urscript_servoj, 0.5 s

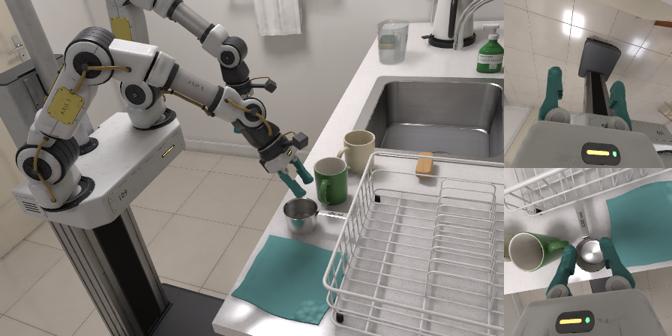R joints -21 35 5 94 -40 26 57, 575 4 129, 55 -1 -84, -2 -100 0, 34. L joints 9 -2 2 134 0 48 -7, 342 213 152, 0 0 -100, 0 -100 0, 72. Torso joints 721. Camera 864 -692 690, -42 72 -55, 90 41 -15
servoj([-0.3612, 0.6094, 0.0807, 1.6429, -0.6943, 0.4470, 0.9975]) # right
rq_move(135) # right
servoj([0.1616, -0.0276, 0.0417, 2.3367, 0.0007, 0.8315, -0.1206]) # left
rq_move(0) # left
set_torso([0.721])

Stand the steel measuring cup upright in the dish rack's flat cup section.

servoj([-0.4270, 0.6987, 0.0018, 1.5794, -0.7595, 0.3747, 1.0861]) # right
servoj([0.1621, -0.0275, 0.0411, 2.3370, 0.0019, 0.8322, -0.1225]) # left
